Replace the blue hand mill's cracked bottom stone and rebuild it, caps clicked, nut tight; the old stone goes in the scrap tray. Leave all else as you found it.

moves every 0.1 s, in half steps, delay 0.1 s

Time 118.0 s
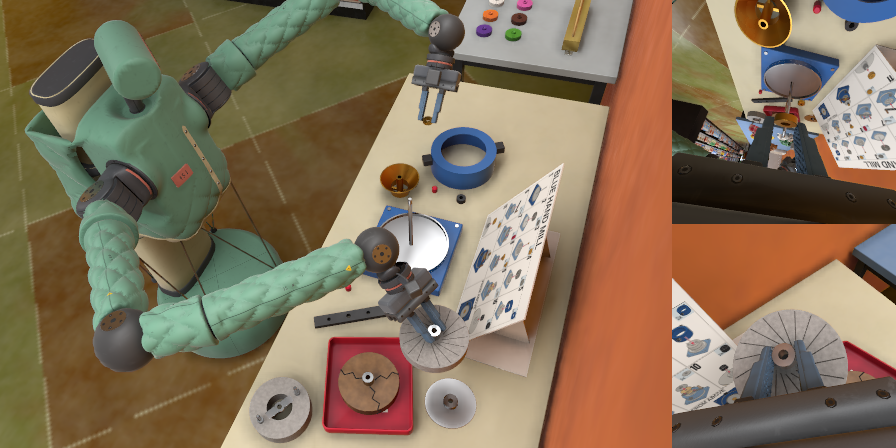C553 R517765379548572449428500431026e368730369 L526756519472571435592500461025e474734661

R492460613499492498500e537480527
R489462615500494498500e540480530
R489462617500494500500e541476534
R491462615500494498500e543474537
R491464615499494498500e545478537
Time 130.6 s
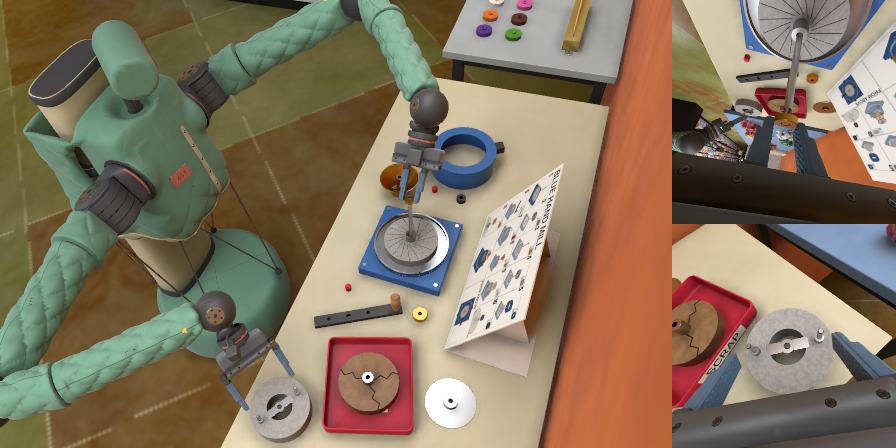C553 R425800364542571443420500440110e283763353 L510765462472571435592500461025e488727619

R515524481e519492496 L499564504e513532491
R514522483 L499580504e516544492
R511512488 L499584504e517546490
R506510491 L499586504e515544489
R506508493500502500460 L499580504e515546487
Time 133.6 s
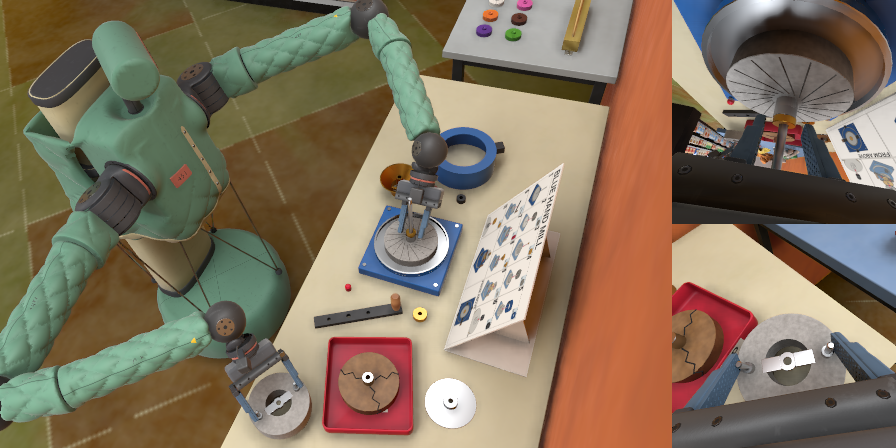C553 R430799359541572444419500441108e287760353 L510798462472570435592500461044e492742620

R550406567497490497500 L515462539
R556420575497488497500 L519450552500502500500
R559432580498488500500 L520454564505510497500
R559436580498488500500e587444506 L518470570512516495500e494490515
R559440582499486498500e586444510 L517484568516522492500e496488501
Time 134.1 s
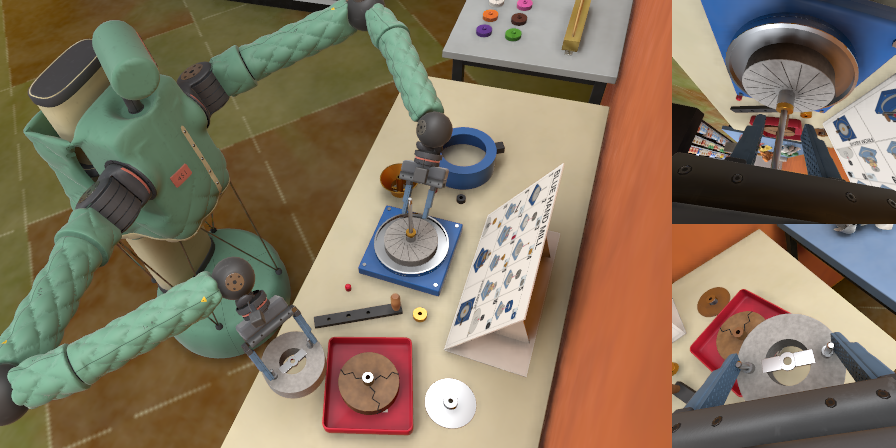C553 R443779376546571447425500434108e303747352 L514790473471571436591500458044e490740628

R560442584499486498500e587444515 L513490567519528490504e500488492
R560448584498486500500e588448517 L509500564519532488500
R564448587498486500500e593448522 L511502566520532486500
R562452587499486498500e589456523 L511502564520532484500
R562450587499486498500e590454528 L509500564519532482500
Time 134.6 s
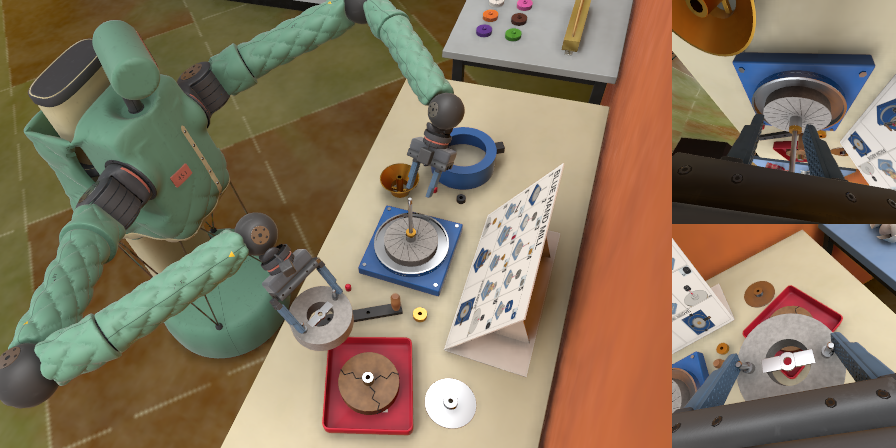C553 R460766396552571453433500425108e324732356 L519789490465583457578500437048e488736631

R562450587499486498500e593456532 L510500562519532482500
R561454589500486500500e592460536 L511502564517532481500
R565456589500486500500e593460541 L513502565515532481500
R565458589499486498500e593466543 L513504565513532480500
R565458591499486498500e592470545 L513504565513532479500
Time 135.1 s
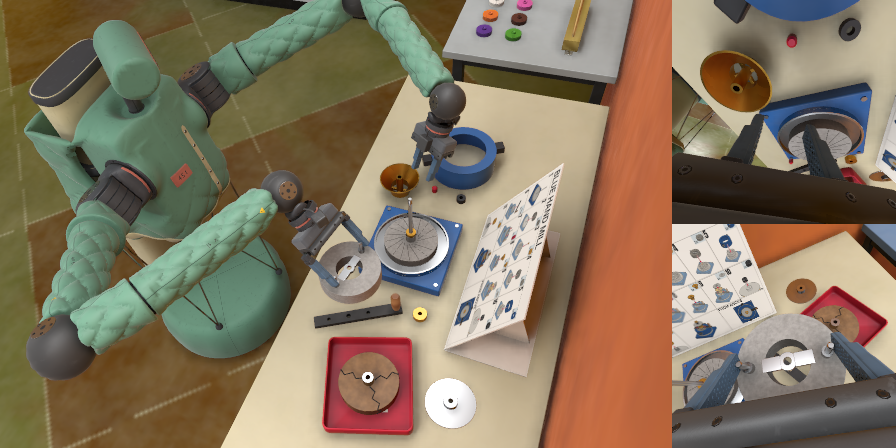C553 R478756419557572461443500418108e345721364 L522789506471593480556500417048e486731633

R561460589498486500500e587470548 L512504562513532479500
R561462589498486500500e587474549 L512504560511532478500
R562464587499488498500e586480551 L513506559507532477500
R562466587500488498500e586482555 L513508559507530477500
R564468587500490498500e587482560 L513512559507528477500
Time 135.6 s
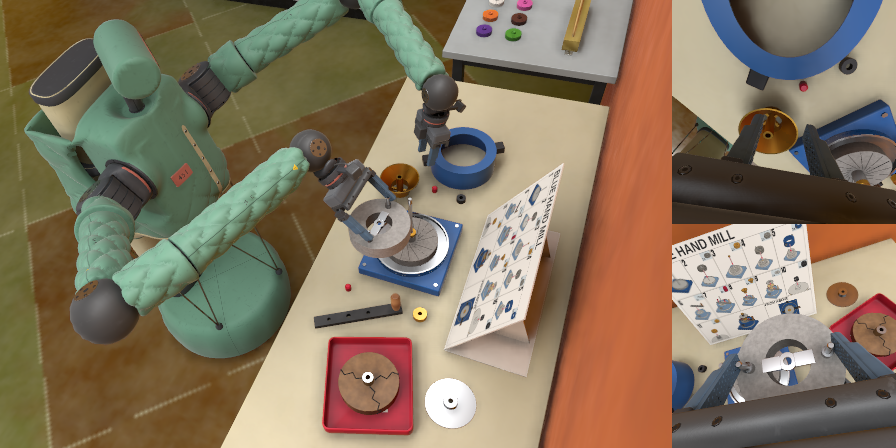C553 R496749442562571467454500411108e366712376 L526792522487599495530500405048e482729641

R560474584499492498500e584486561 L510522554504522482500
R554482577e578492560 L508530543503516488500
R538496554500498500500e560502543 L504532526501508494500
R522510530500498500500e543510527 L499526506
R506526510e527520508 L497514497
